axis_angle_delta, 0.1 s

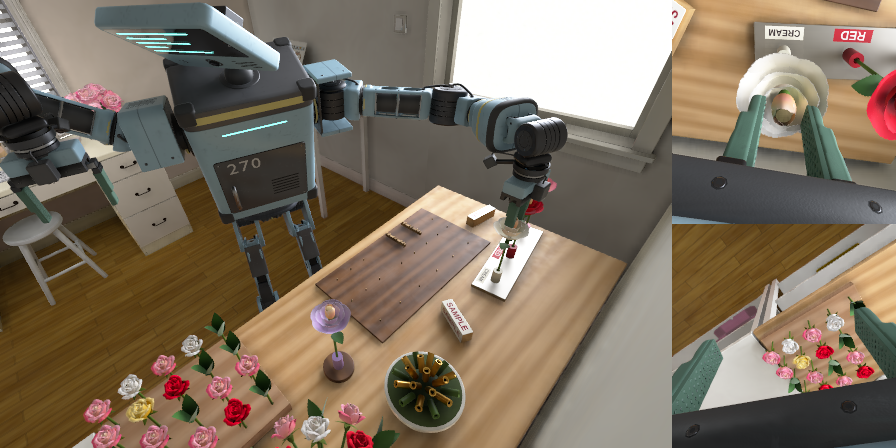R 320 -383 432, 0 0 -100, 0 100 0, 110. L 554 508 235, 0 0 -100, -30 95 0, 31. Base. Camera 1011 -84 780, -74 23 -63, 37 93 -9

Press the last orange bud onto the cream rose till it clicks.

right position: 0.0 0.0 0.0
left position: 0.0 0.0 0.4
base: 0.0 0.0 0.0
